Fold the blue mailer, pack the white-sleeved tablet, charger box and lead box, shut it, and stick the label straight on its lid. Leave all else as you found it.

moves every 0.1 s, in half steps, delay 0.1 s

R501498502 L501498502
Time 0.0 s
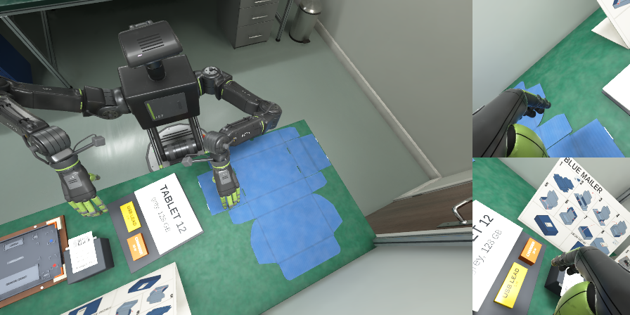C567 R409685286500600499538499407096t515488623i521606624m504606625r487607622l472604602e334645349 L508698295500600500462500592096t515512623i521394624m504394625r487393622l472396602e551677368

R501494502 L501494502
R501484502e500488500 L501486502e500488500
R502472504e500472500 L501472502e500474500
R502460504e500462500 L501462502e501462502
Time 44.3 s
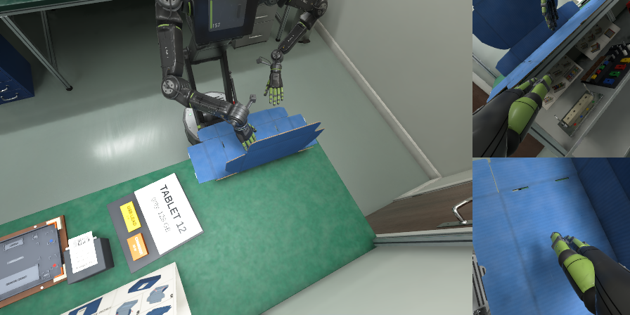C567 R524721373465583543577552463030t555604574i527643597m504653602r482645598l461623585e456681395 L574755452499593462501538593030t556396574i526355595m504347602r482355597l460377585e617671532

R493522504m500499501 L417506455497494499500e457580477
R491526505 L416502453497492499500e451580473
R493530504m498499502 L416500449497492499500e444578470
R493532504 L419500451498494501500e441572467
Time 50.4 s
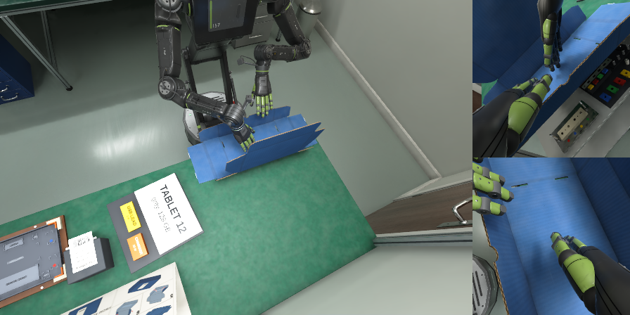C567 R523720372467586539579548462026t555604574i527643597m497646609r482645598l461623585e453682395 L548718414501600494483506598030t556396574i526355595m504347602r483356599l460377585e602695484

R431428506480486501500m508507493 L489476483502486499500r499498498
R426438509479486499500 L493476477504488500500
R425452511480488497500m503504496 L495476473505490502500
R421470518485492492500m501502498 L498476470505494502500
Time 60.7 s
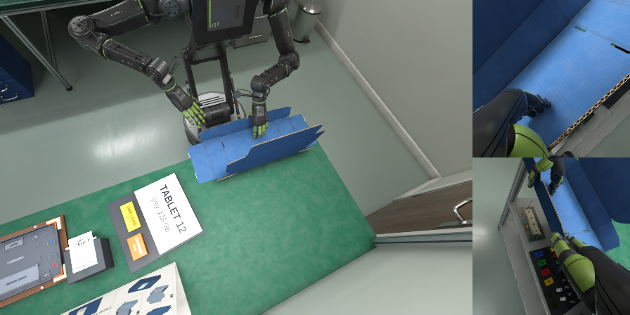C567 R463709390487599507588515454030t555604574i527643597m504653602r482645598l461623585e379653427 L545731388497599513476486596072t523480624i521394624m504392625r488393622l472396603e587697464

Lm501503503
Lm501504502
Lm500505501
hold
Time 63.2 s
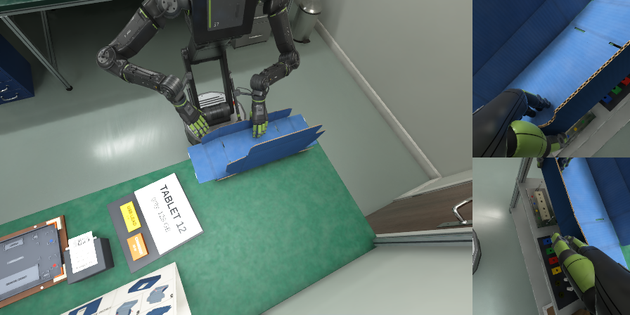C567 R467718380470594514586533460030t555604574i527643597m504653602r483644598l461623585e394675417 L545732390498600510476490597051t525458625i521394624m505389623r488393622l472396603e588698467

R528496432496468493500r499501498 L505530509m500515503
R536498439496466493500 Lm499512504
R545496448496466493500 L504532512
R552498460497466495500m499502498r500500501
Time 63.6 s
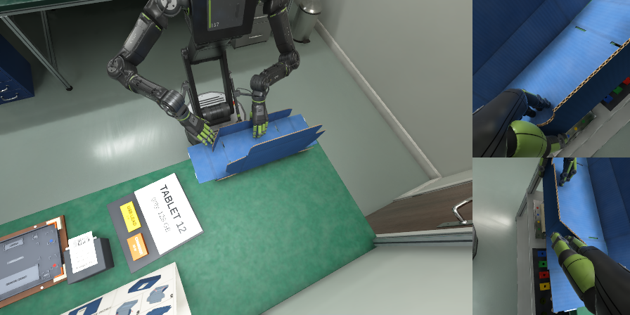C567 R473717366472596505594528483029t555604574i527643597m505652604r482645597l461623585e404678409 L546732389498599510476490597052t525459625i521394624m505390622r488393622l472396603e588698467

R554500470499466494500m499502497r500500501
R556504487499468494500m499502497
R559504506499474494500i500501498m500500499
R556506530500484496500
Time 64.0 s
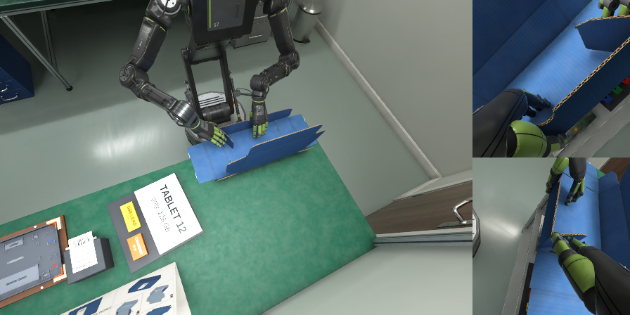C567 R485718361476597498597524507029t555604574i526642599m504654601r482645598l461623585e416680403 L546732389498600509476490597052t524459625i521394624m505390622r488393622l472396603e588698467

R547506544499492498500i501502497m500500501
R528504533i501502497r500500499
R505500506i502502498
R477492467502512504500r500500499
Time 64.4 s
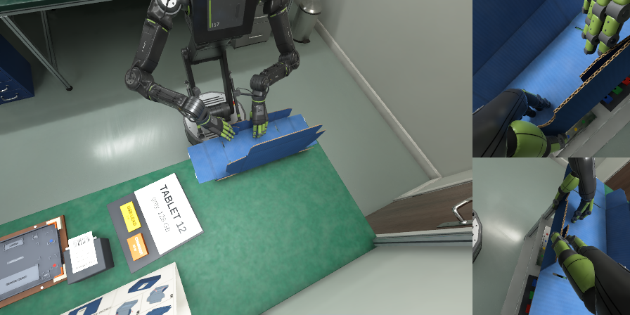C567 R493718368478597497597522512030t555604574i526643596m504654602r482644599l461623585e420683402 L546732389498600509476491597052t524459625i521394624m505390622r488393622l472396603e588698467

R451486435501524506500i502502499r500499500
R445488423499530507500i501499501r500503496
R449494427500532509500i500498502
R455496433502532508500i499498502
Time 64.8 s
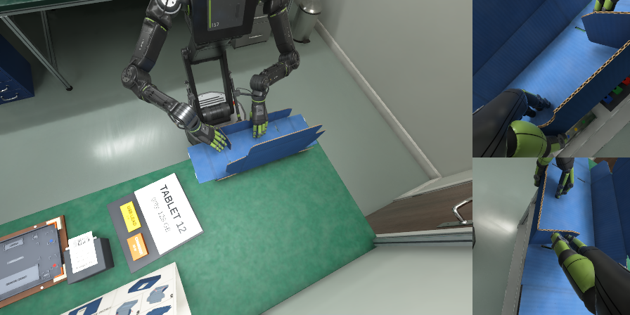C567 R483716355474596502596527495030t555604574i528644596m504654602r483641602l461623585e418680401 L546732389498600509476491597052t524459625i521394624m505390622r488393622l472396603e588698467

R461500437501534506500
R465502439499534507500
R466504441501534506500r500499500
R472504440500534504500r499503496
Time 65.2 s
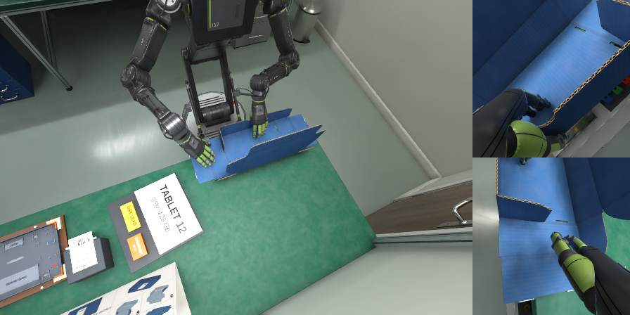C567 R473716341470595510590531470030t555604574i527643597m504654602r483642601l461623585e420676398 L546732389498600509476491597052t524459625i521394624m505390622r488393622l472396603e588698467

R481506440500530504500
R500510437501526506500
R517512435502522508500
R532512434501520506500r500503496
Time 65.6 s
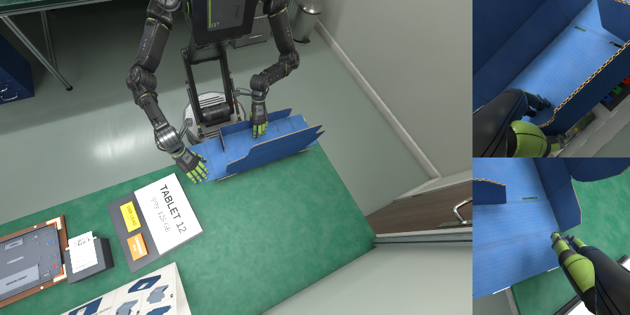C567 R470718328470594519580535452030t555604574i527643597m504654602r482642601l461623585e427673394 L546732389498600509476491597052t524459625i521394624m505390622r488393622l472396603e588698467

R543512442501516506500
R554508470500510504500
R564502501
R558498526
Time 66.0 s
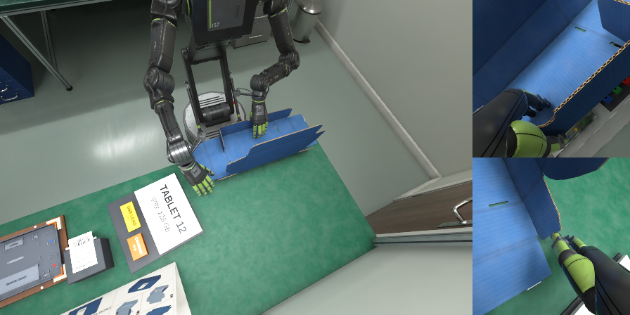C567 R480721320470592524573539444030t555604574i527643597m504654602r483642601l461623585e446666388 L546732389498600509476491597052t524459625i521394624m505390622r488393622l472396603e588698467

R545492544
R518486558499494498500
R496482567498490496500e426532522
R499482572497488495500
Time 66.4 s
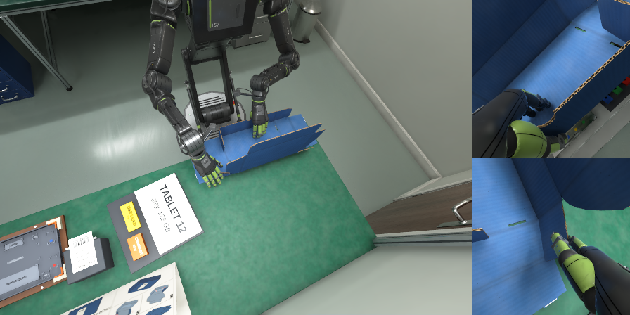C567 R487718330470593522575537445030t555604574i526643597m504654602r483642601l461623585e442672390 L546732389498600509476491597052t524459625i521394624m505390622r488393622l472396603e588698467

R514484571497486495500
R536488562499484494500
R553494552499484494500i502500500
R567500535499486494500
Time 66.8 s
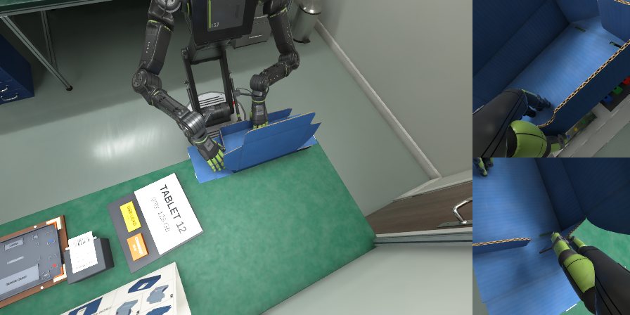C567 R491716344472595516582532453030t555604574i526643597m504654602r483642601l461623585e430678395 L546732389498600509476490597052t524459625i521394624m505390622r488393622l472396603e588698467

R573504516497486495500
R572510497497486495500
R567514486497488495500m501499500
R543510487i499500500
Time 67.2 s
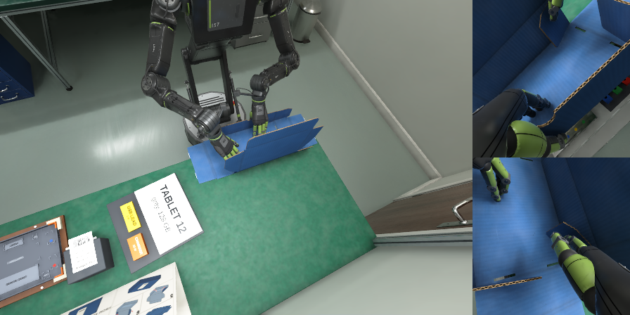C567 R506718346474596511588528461029t555604574i528643597m503653603r483642601l461623585e438680395 L546732389498600509476491597052t524459625i521394624m505390622r488393622l472396603e588698467

R515502495499498498500m501501498
Rm501502498
Rm501501499
Rm501501499
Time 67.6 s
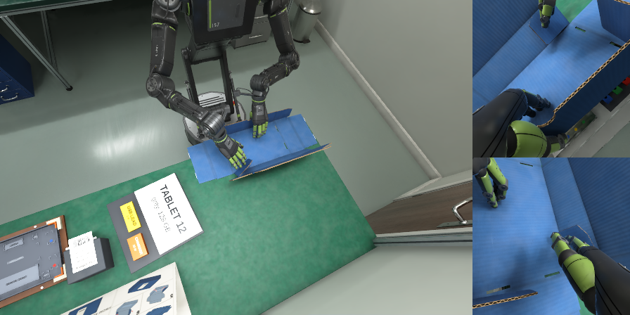C567 R509718345475596510589527462029t555604574i527643597m504653602r483642601l461623585e443679394 L546732389498600509476491597052t524459625i521394624m505390622r488393622l472396603e588698467

Rm501501499
R504500498m500501499
R505500497m500501499
R505500497m500502498
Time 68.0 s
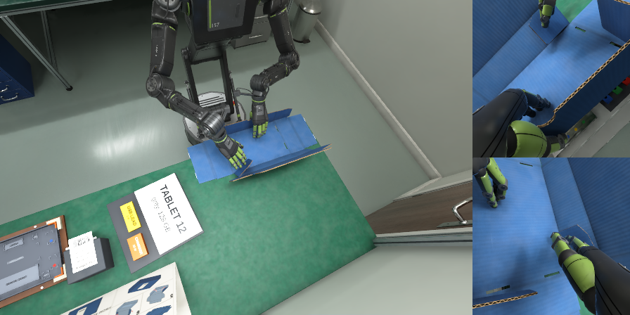C567 R510718345475596510589527462029t555604574i527643597m505653602r483642601l461623585e443679394 L546732389498600509476491597052t524459625i521394624m505390622r488393622l472396603e588698467

hold
Rm500501499
hold
hold
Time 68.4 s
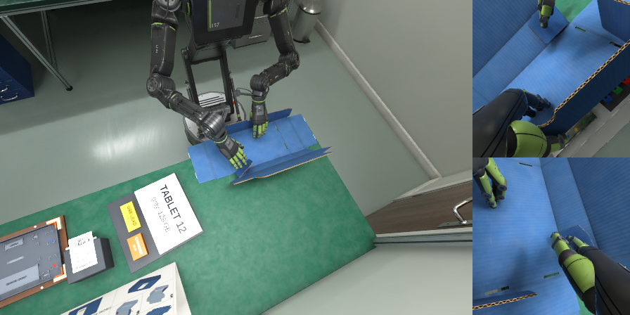C567 R510718345475596510589527462030t555604574i527643597m505654601r483642601l461623585e443679394 L546732389498600509476491597052t524459625i521394624m505390622r488393622l472396603e588698467

R471498501500494496500m499500500
R429496502498486492500
R403496502498480492500
R398496502498480492500m500499501
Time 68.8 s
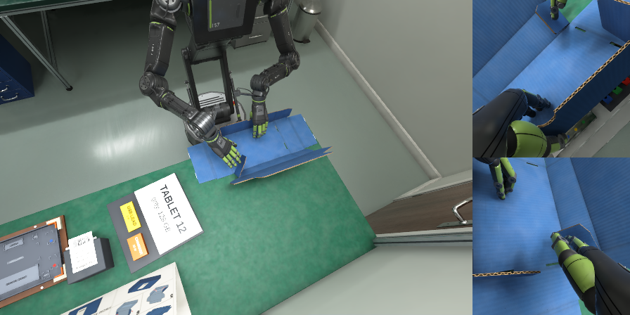C567 R500718345478597507592523468030t555604574i527643597m504654601r483642601l461623585e436680395 L546732389498600509476491597052t525459625i521394624m505390622r488393622l472396603e588698467

R403498507499482489500
R407502511497484486500
R420514523495494482500
R431526537495504478500
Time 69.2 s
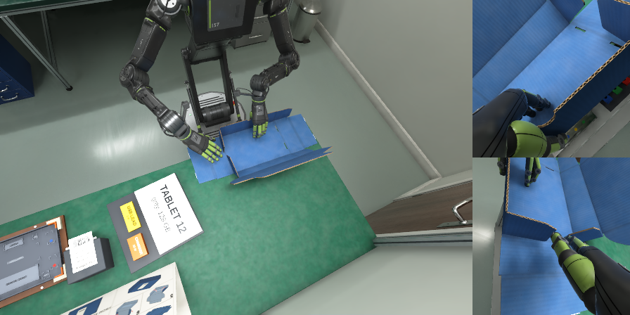C567 R478718347488599502597512480030t555604574i527643597m504653602r483642601l461623585e416680402 L546732389498600509476490597052t524459625i521394624m505390622r488393622l472396603e588698467

R441534548494510474500
R447538554493514472500
R449540555494516470500
R449542555494516470500r500499500e425474592
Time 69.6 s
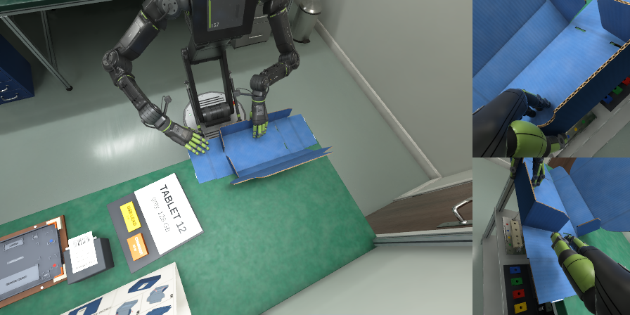C567 R466726358509600496596491472030t555604574i527643597m504653602r483642601l461623585e396681420 L546732389498600509476490597052t524459625i521394624m505390622r488393622l472396603e588698467

R455546557493516472500r500503496e440476589
R464550557491518473500e462502593 L505534511
R474558558492522475500
R483564558492524479500
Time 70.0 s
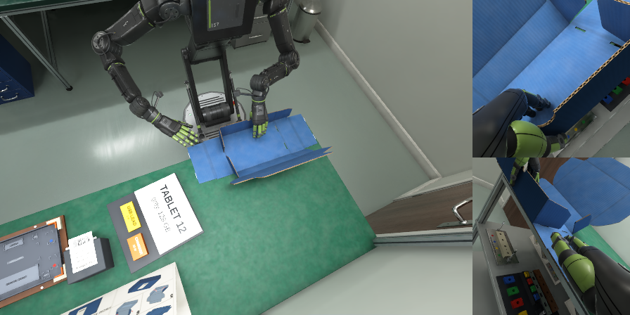C567 R457736370529595486587468462030t555604574i527643597m504653602r483642602l461623585e382678441 L546732389498600509476491597052t524459625i521394624m505390622r488393622l472396603e588698467

R491566549492522484500
R499564534494520488500
R507560514495518491500
R515556499497514495500
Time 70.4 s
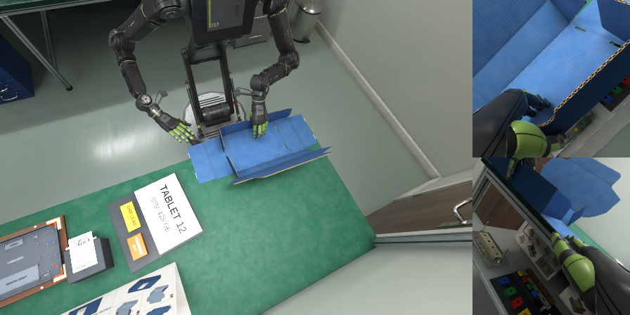C567 R455749379538589475574455451030t555604574i527643597m504653602r483642601l461623585e388691463 L546732389498600509476491597052t524458625i521394624m505389622r488393622l472396603e588698467

R520538481499508498500
R520518465
R520506456
R521500453e510504457
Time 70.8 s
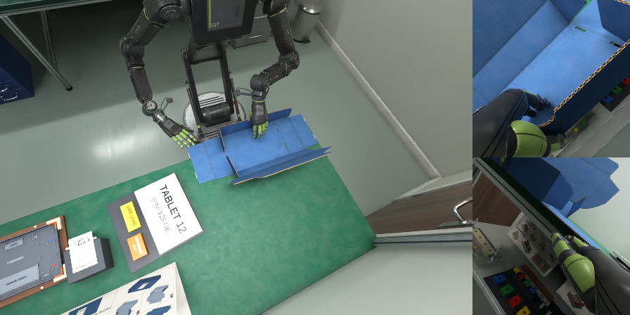C567 R459756374538588472571453447030t555604574i527643597m504653602r483642601l461623585e396699464 L546732389498600509476491597052t524459625i521394624m505390622r488393622l472396603e588698467

R517480462e494492462
R510456475e477476472
R508440476501492502500e468466463
R510434466501484502500e475464446
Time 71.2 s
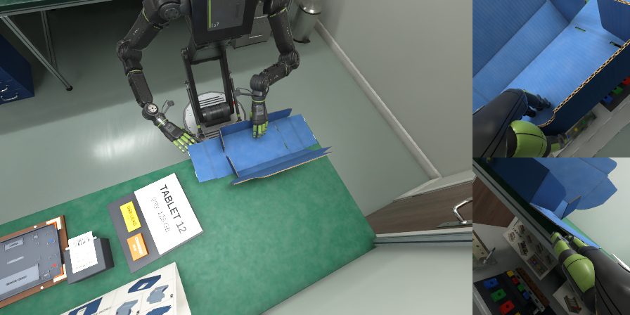C567 R461750367538588473571453448029t555604574i527643597m504653603r483642601l461623585e395698456 L546732389498600509476491597052t524459625i521394624m505390622r488393622l472396603e588698467

R513432464502478504500m500501499
R514430470504474507500
R515434477505470511500i500502498
R516440478505468511500i500503497r500499500
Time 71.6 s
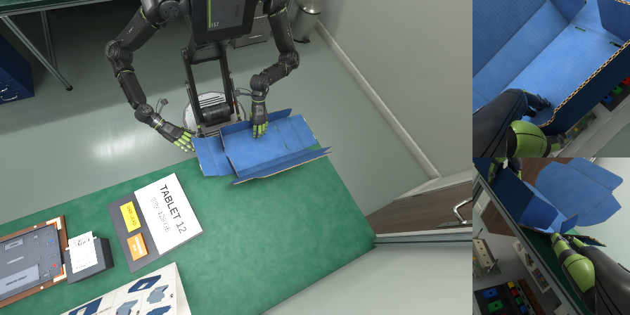C567 R464735361538591482582458461029t555604574i526641599m504654602r483642601l461623585e390689443 L546732389498600509476491597052t524459625i521394624m505390622r488393622l472396603e588698467

R520448481505470511500r499503496
R524450486505474511500i501503497
R533448490504478512500
R544446498503484514500i501503496r500504495
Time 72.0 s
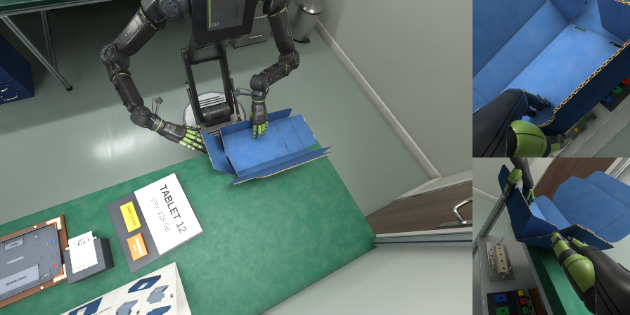C567 R467724358532594493592467478030t555604574i526643598m504654602r482642602l461623585e391683429 L546732389498600509476491597052t524459625i521394624m505390622r488393622l472396603e588698467

R551448499504486516500i501503496r500503496
R553454498503484514500i501502497
R554464495501482511500i501501498r500499500
R553470493501480511500i501502496r500503496
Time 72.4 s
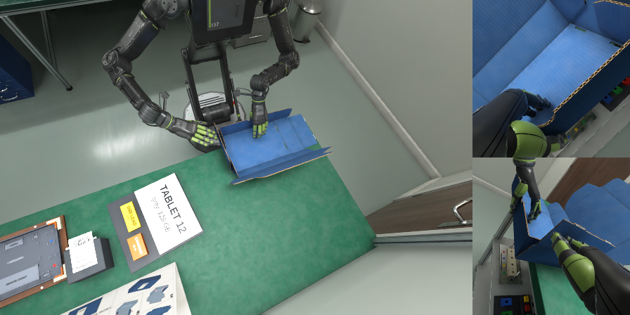C567 R477713358522598497597478489030t555604574i527643597m504654602r483642602l461623585e396680418 L546732389498600509476491597052t524459625i521394624m505390622r488393622l472396603e588698467

R555476499501482511500i501502496
R557482507500488513500i500502497
R556496514501494515500
R557506520501498515500i500502498
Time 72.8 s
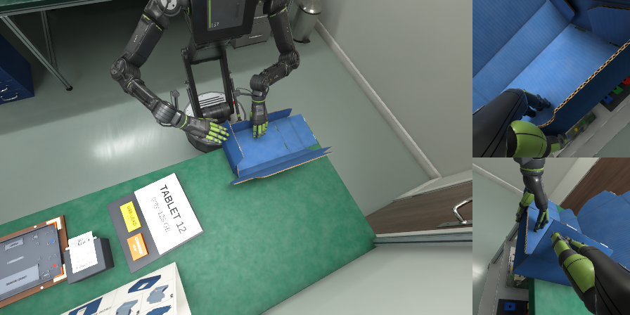C567 R488709359512599500599488500029t555604574i527643598m504652603r483642602l461623585e407680408 L546732389498600509476491597052t524459625i521394624m505390622r488393622l472396603e588698467

R553522520500500518500i500502498m501502498
R545538518498500519500i500502497m502502498
R519530506499498512500i500502497m502501498
R491510491502494499500i500501499
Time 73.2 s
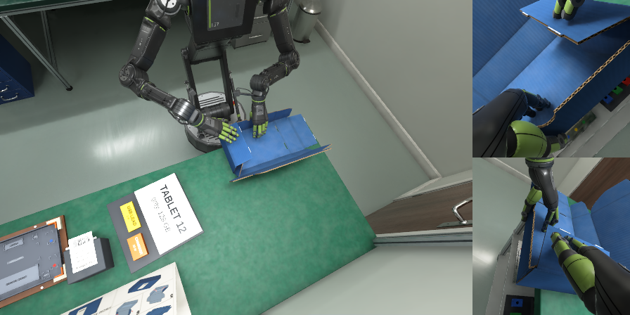C567 R498714363501600500600499500031t555604574i527644597m503654601r483642601l461623585e415682404 L546732389498600509476491597052t524459625i521394624m505390622r488393622l472396603e588698467

R469492480502492490500i500499501m503499500
R456480475500492487500m502499501 L504534512518498504500
R452478471498494483500i500499501
R451478466496494479500m501499502
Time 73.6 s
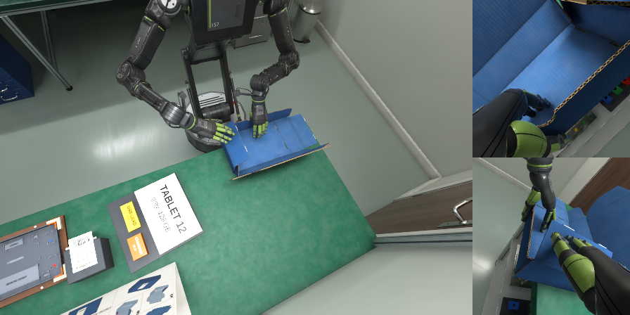C567 R491711359510600500599491506031t555604574i527643597m505656598r483642601l461623585e412681405 L546732389498600509476491597052t524459625i521394624m505390622r488393622l472396603e588698467

R455480465493492477500m500498502
R457482464489492474500m500498503
R459488463487492475500m500498503
R459492463486494476500m499499502
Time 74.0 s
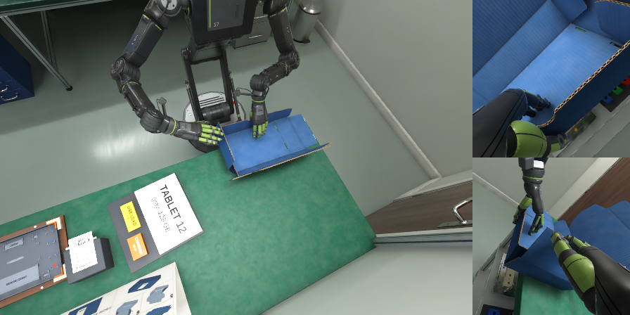C567 R481706351529596494595472513030t555604574i527644597m505654601r483642601l461623585e406680409 L546732389498600509476491597052t524459625i521394624m505390622r488393622l472396603e588698467

R450496454485494474500m499500500
R434500441482492473500
R448504455486494480500
R481502480494498492500
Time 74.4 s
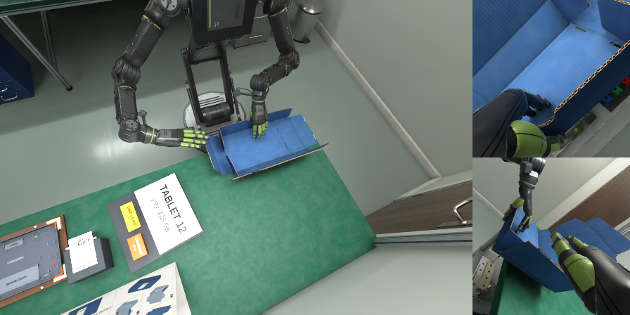C567 R469705341548586485587456522030t555604574i527644597m505653602r483642601l461623585e406681410 L545732389498600509476491597052t524459625i521394624m505390622r488393622l472396603e588698467

hold
hold
Rr500502498
Rt506497502i499497503m500499501
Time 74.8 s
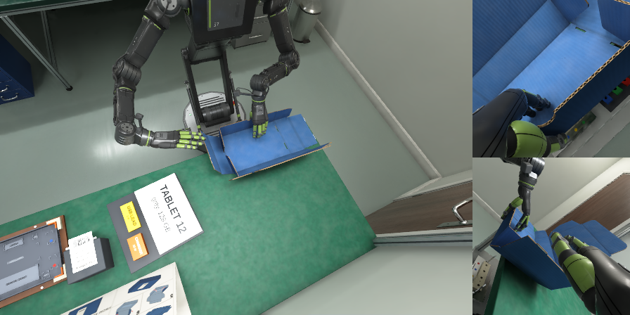C567 R468705340550585484586454523030t555604574i527644597m505653602r483642601l461623585e407681409 L546732389498600509476491597052t524459625i521394624m505390622r488393622l472396603e588698467

Rt521476515i497488513m500491508r500502498l500499501
Rt519447534i496477521m499476518r502488510l502496505
Rt493420545i495469522m499467519r503478517l506490511
Rt448409536i497477514m500466513r504473517l510484515
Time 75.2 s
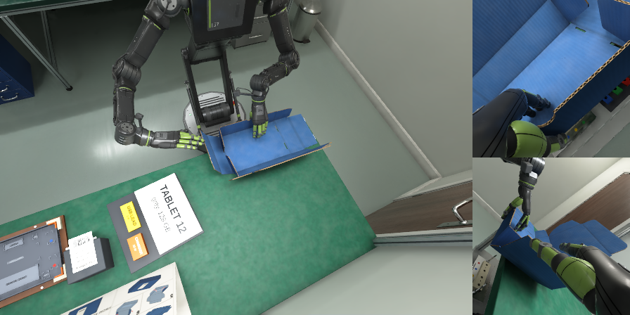C567 R468705340549585484586455523047t577571596i524627613m504637615r484637606l462621588e407681409 L545732389498600509476491597052t524459625i521394624m505390622r488393622l472396603e588698467

Rt443434518i498485507m500476506r503478511l508489510
Rt462461501r502484506
Rl502496503
R504502498t493499500i500498501m500496501r500493501l502496503
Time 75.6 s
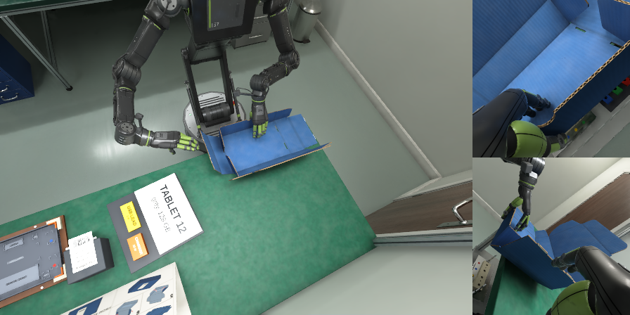C567 R468705340549585484586455523096t521491624i521604625m504608625r488609621l470606601e407681409 L545732389498600509476491597052t524459625i521394624m505390622r488393622l472396603e588698467

R518524486502498495500t494515501i500489501m500487501r500487500l502490505
R542554472501494488500m500487500r500487500
R571550486502494490500i500490499m500488500r500488500l500493504
R596522516501494497500t500503500i500500499m500499500r500495500l500496502e534520496
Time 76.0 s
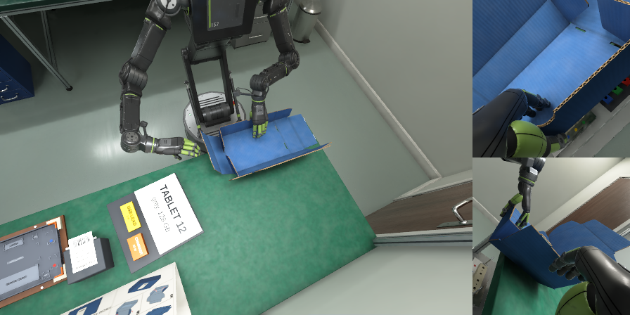C567 R474713336555583486583449525076t515503625i521593626m504595625r488595621l473596606e414683406 L545732389498600509476491597052t524459625i521394624m505390622r488393622l472396603e588698467

R600494534499492503500i500501499m500499500l500495502e517516503
R597478536499490503500t500508500i500497500m500498500r500498500e521512498
R587474530499490503500t501522498i500488500m500493499e529506490
R577478524499488503500t502534495i500482500m500490499e531498486
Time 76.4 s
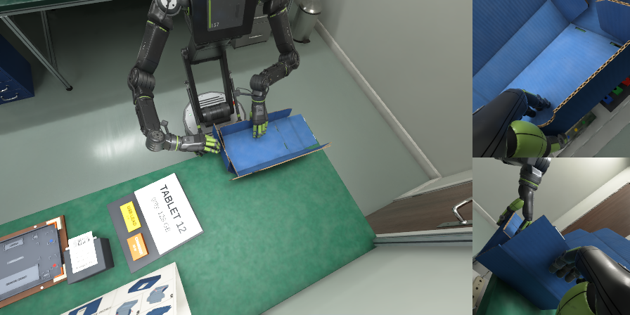C567 R495711343555583490581450531068t515508625i521589625m504592625r488591621l473589609e420687405 L545732389498600509476491597052t524459625i521394624m505390622r488393622l472396603e588698467

R568484519497486504500t500492500i500503500m500499500
R563486517496484506500i501510500
R560490517496486511500m500505501
R557496516496488511500i501508499
